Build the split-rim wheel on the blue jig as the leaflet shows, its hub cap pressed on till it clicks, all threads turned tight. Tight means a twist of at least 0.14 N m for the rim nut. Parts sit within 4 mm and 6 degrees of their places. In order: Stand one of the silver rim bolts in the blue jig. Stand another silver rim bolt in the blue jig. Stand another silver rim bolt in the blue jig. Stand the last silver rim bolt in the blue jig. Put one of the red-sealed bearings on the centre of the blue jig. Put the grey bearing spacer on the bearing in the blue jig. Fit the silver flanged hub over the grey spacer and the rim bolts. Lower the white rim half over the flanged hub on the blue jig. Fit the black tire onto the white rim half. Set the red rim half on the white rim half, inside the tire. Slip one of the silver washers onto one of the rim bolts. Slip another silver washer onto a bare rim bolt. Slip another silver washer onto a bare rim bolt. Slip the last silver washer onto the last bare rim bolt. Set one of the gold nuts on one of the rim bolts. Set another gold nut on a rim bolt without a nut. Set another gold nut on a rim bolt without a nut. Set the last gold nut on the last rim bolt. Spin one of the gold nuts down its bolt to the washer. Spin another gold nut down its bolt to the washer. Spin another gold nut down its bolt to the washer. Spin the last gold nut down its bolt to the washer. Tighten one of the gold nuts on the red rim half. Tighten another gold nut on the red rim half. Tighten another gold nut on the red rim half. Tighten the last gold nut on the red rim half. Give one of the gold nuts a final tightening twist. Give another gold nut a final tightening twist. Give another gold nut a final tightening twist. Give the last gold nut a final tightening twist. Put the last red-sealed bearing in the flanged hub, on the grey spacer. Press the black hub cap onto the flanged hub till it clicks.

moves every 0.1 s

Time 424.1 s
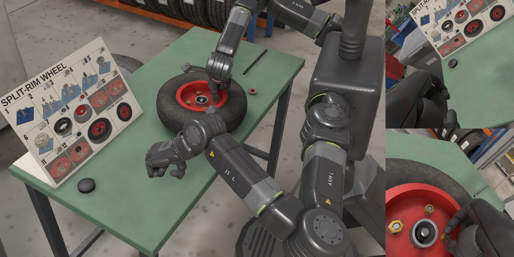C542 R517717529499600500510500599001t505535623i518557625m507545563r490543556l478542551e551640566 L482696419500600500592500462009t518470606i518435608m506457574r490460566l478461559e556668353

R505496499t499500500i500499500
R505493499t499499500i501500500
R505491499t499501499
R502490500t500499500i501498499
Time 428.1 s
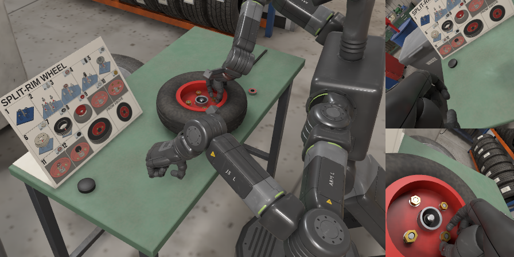C542 R517717529500600500450500587012t514528624i515565625m506543574r490540566l479540559e556638574 L482695419500600500592500462009t518470606i518435608m506457574r490460566l478461559e556668353

hold
Rt501503500i500499500
Rt501505500i500497500
hold
Rt500504500i500496500
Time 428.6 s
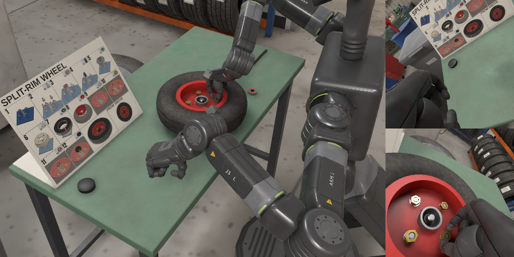C542 R517717529500600500450500587007t515531624i515564625m506543574r490540566l479540559e556638574 L482695419500600500592500462009t518470606i518435608m506457574r490460566l478461559e556668353

Rt500499500i500496500
Ri500496500
Rt500501500i500499500
Rt501517495i502486495m500500499r500500499
Rt503532487i505473487m500500497r500500497l500500497
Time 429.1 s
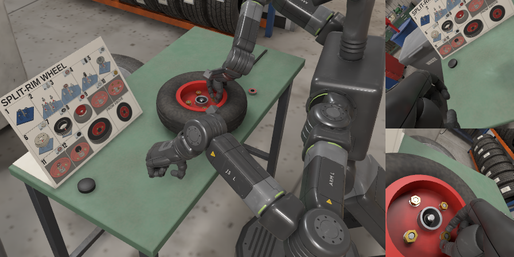C542 R517717529500600500450500587005t515532624i516560625m506544574r490540566l479540559e556638574 L482695419500600500592500462009t518470606i518435608m506457574r490460566l478461559e556668353

Rt505540479i508464479
Rm500500497r500500497
Ri507464479m500500497r500500497l501501498
Rm500500497l501501498
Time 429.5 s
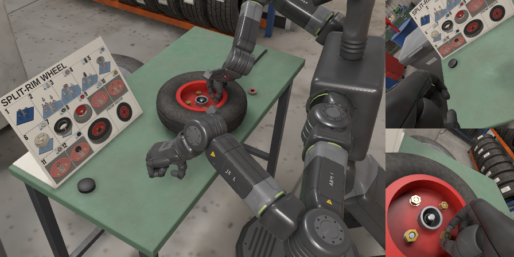C542 R517717528500600500450500587002t515534624i516559625m506544570r490540561l479540555e556638574 L482695419500600500592500462009t518470606i518435608m506457574r490460566l478461559e556668353

Rm500500497r500500497l500501498
hold
Rm500500497r500501497l500500498
R501499501500503500500
R501499501500508500500t506538480m500500497l500501498
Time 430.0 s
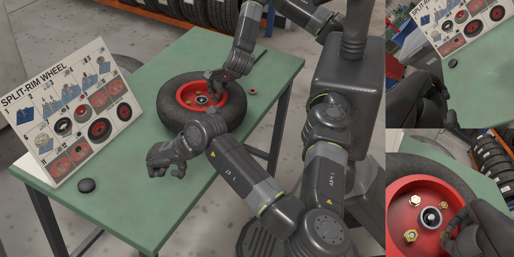C542 R517717528499600500451500587002t515534624i516559625m506544566r490541558l479541553e556638574 L482695419500600500592500462009t518470606i518435608m506457574r490460566l478461559e556668353

R501499501500513500500m500500497r500501499
R501499501500514500500
R501499501500514500500
R502499501500514500500m500501499r499501499e495500490
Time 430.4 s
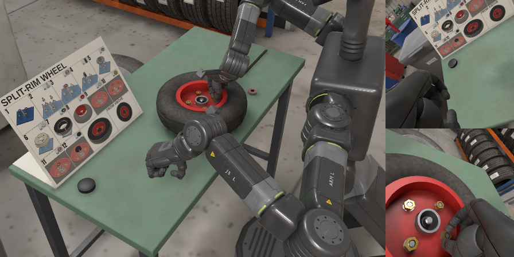C542 R517717528499600500469500595002t512535624i517559625m506544563r490542557l478542551e554639571 L482695419500600500592500462009t518470606i518435608m506457574r490460566l478461559e556668353

R502499502500512500500
R502499502500509499500
R502499501500506499500t511538480r500501499
R503499501500505500500
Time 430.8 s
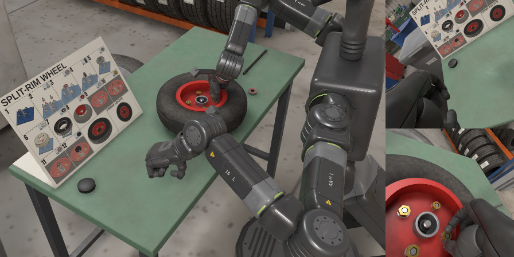C542 R517717528500600500482500598002t510535623i517559625m506545562r489543556l478542551e553639568 L482696419500600500592500462009t518470606i518435608m506457574r490460566l478461559e556668353

R503499501500505500500
R503499501500505500500t513538480i506465480
R503499501500507500500
R503499501500510499500
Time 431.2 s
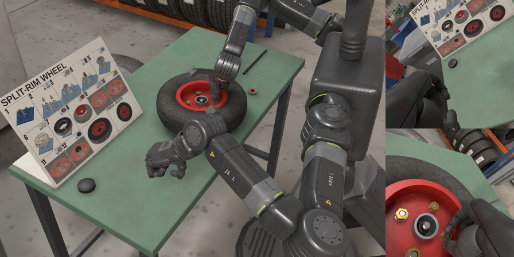C542 R517717528499600500490500600002t510535623i517559625m506545562r490543555l478542551e552640568 L482696419500600500592500462009t518470606i518435608m506457574r490460566l478461559e556668353

R503499501500513499500t515538479
R503499501499515500500
R503499500499513500500
R502499501500499500500t517539479i506466480
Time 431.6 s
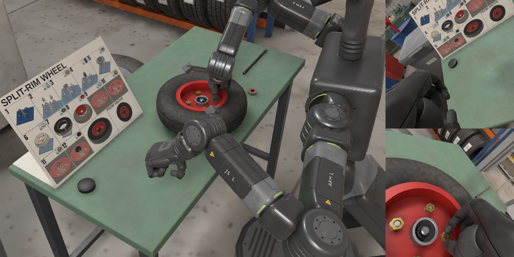C542 R517717529499600500509500600002t508535623i518558625m506545562r490543555l478542551e551641566 L482696419500600500592500462009t518470606i518435608m506457574r490460566l478461559e556668353

hold
Rt519539478
hold
hold
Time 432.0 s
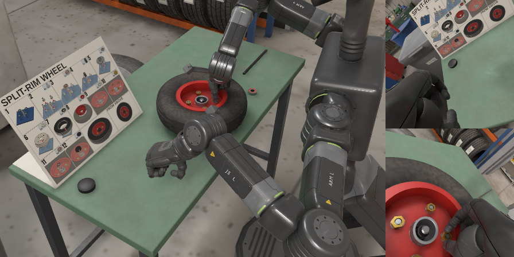C542 R517717529499600500503500600002t509534623i517558625m506545562r490543555l478542551e551641566 L482695419500600500592500462009t518470606i518435608m506457574r490460566l478461559e556668353

R504499501500504500500t519540478
R505499501500507499500
R504499500500506499500
R504499500t519540477i506467481
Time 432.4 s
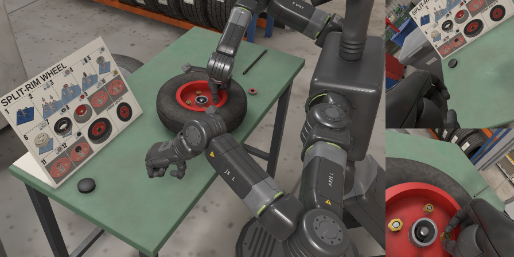C542 R517717529500600501510499600002t510534624i517558625m506545562r490543555l478542551e551641566 L482696419500600500592500462009t518470606i518435608m506457574r490460566l478461559e556668353

hold
hold
hold
R502499500500500500500
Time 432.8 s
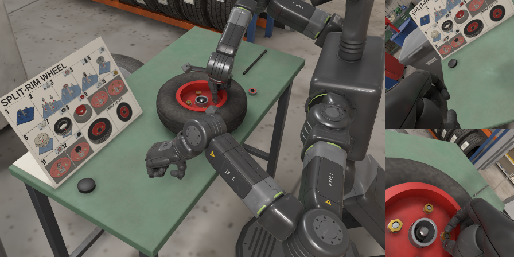C542 R517717529499600501510499599003t511534624i517558625m506545562r490543555l478542551e551641566 L482696419500600500592500462009t518470606i518435608m506457574r490460566l478461559e556668353

hold
R502499501
hold
R501499500500500500500
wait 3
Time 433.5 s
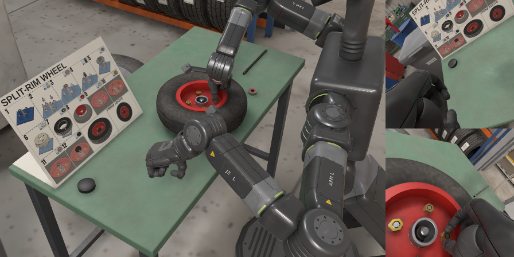C542 R517717529499600501509499600002t511534624i517558625m506545562r490543555l478542551e551641565 L482695419500600500592500462009t518470606i518435608m506457574r490460566l478461559e556668353

R501499501500500500500
hold
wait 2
Rt516534484i505471485
R503499501t507514496i501489496
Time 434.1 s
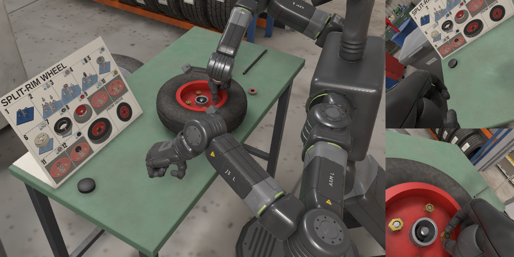C542 R517717529499600501508499600003t510534624i517558625m506545562r490543555l478542551e551641565 L482695419500600500592500462009t518470606i518435608m506457574r490460566l478461559e556668353

R504499501499502499500t500499500i500501500
R504499500
Rt500499500i500501500
Rt500499500i500501500
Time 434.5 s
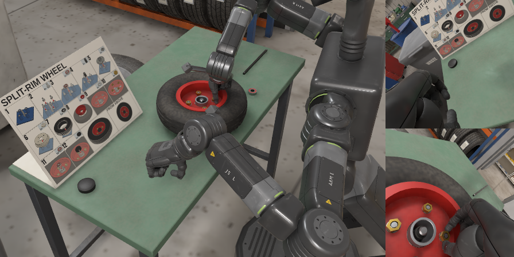C542 R518717529500600500510500599007t510532624i517562625m506545562r490543555l478542551e551641566 L482695419500600500592500462009t518470606i518435608m506457574r490460566l478461559e556668353

Rt500497499i500502499
Ri500502499
Rt500498500i500502500
Ri500501500
Rt502498501i499500501m500499504r500499502l500499501
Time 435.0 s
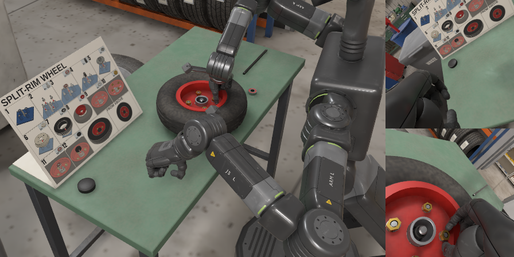C542 R518717528500600500510500599011t510529624i517564625m506545562r490543555l478542551e551642566 L482695419500600500592500462009t518470606i518435608m506457574r490460566l478461559e556668353

Rt503499501m500499506r500498506l501498505
Rt504500500i499500500m500500506r500499504l500499503
Ri499500500m500501504l500499502
Rt501501500i499500500m500500502r500500502l500500502 Lt500501501i499499502
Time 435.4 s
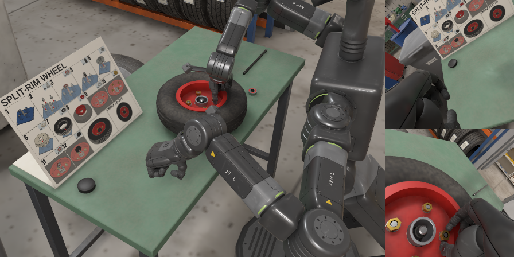C542 R518717528500600500510500599011t514528624i516564625m506544569r490542560l478540555e551641566 L482695419500600500592500462009t518470606i518435608m506457574r490460566l478461559e556668353

Rm500500502r500500503l500500503 Lt501506508i498492510
Rm500500502r500499504l501499503 Lt501519517i497477517
Rt501500500m500500502r500499503l501499502 Lt498533516i498470514
Rm500500502 Lt499530508i500471504
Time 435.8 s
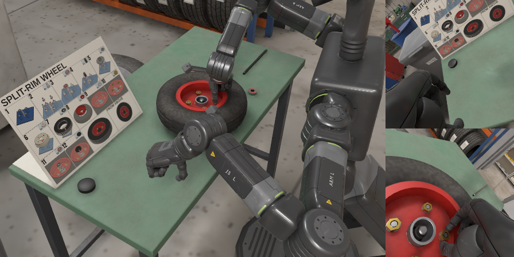C542 R518717528500600500510500599011t514529624i515564625m507544571r490541564l479539558e551641566 L482695419500600500592500462041t518490623i514411626m506457574r490460566l478461559e556668353

Lt497522500i501483498
Rm500499501
Rm500499501
hold
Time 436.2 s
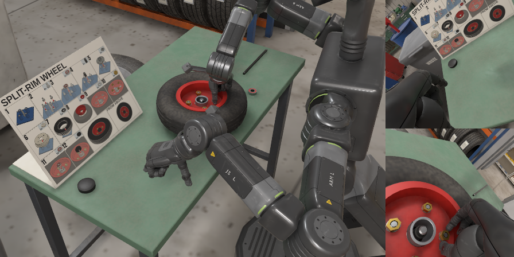C542 R518717528500600500510500599010t515529624i515564625m507543573r490541565l479539559e551641566 L482695419500600500592500462071t515512623i515394624m506457574r490460566l478461559e556668353

hold
R501489501 L499494508500498500500t500499500i500502500
R502478502 L497490517500496500500t500496501i500503501
R503471506r500500501e512473501 L495493526500494500500i500503501
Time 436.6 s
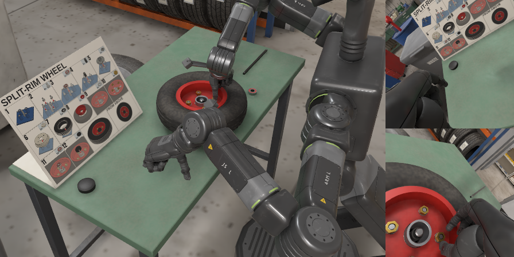C542 R518712529500600500510500599010t515529624i515564625m507543573r490541565l479539559e552639566 L481693423500600500594500465068t515510624i515396624m506457574r490460566l478461559e552667354

R505471511500498500500m500500501l500500501e516469503 L494499531500493500500t500495501i500504501
R508476515500494500500 L493502533500492500500
R510484519500490500500 L493503533500492500500t500496500i500505500
R511491524500488500500e520488522 L494502533500492500500t500496501i500505501
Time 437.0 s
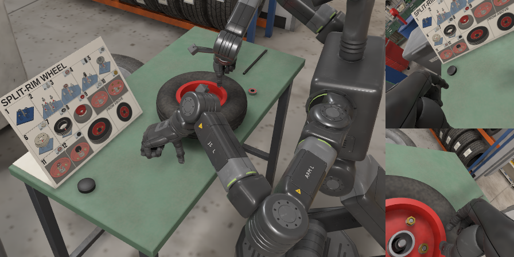C542 R521703535500600500500500600010t515529624i515564625m507543574r490541566l479539560e559630571 L478695436500600501597500476060t515504624i515403625m506457574r490460566l478461559e538665361

R512495527500488500500e524483520 L496502532500492500500t500488502i500512502m500500498r500500498l500499499
R513496527500488500500e526485522 L498502531500492501500t500498500i500502500m500500501r500501500l501500500
R513496527500488500500e526492525 L500502531500492501500t500491501i500509501m500500499r500500499l501500499
R512497527500488500500e525498526 L502502534500492500500t500505499i500496499m500500501r500500501l500500501
